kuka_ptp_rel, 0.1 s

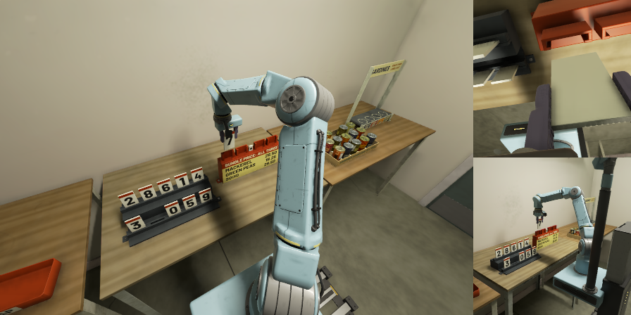R joints 42 38 53 87 -56 85 -11, 589 -93 1078, 0 0 -100, 2 -100 0, 50. Torso joints 524. Base. Camera 15 146 1520, 67 -35 -66, -46 -89 0

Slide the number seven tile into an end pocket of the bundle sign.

PTP_REL {A1 -0.91, A2 0.80, A3 -0.48, A4 -0.71, A5 -0.38, A6 -0.06, A7 0.34}
GRIP(40.1)
